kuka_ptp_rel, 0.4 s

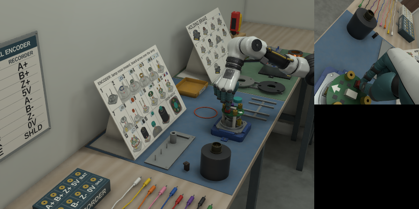R joints 19 24 100 50 -89 -37, 494 -280 117, 0 0 -100, 68 73 0, 0, tips 15 42 124, 17 52 125, 7 45 63, -10 42 56, -22 42 51. Torso joints 452. Base. Camera 1015 934 797, -18 -87 -46, -98 20 0

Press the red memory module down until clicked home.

PTP_REL {A1 1.49, A2 0.76, A3 2.18, A4 0.81, A5 -2.63, A6 2.40}
GRIP(0.3)
